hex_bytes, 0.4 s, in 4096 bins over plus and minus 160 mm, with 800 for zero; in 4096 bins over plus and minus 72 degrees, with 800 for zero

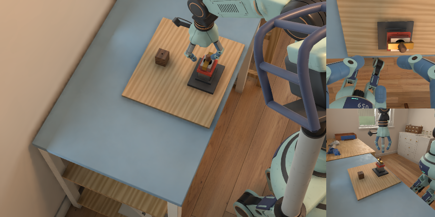R 103 1367 907, 3 100 -1, 82 -2 58, 53, tips 0 -35 146, 30 18 146, -30 17 146. Base. Camera 2392, -2 89 46, 100 2 0

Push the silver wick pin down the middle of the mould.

done
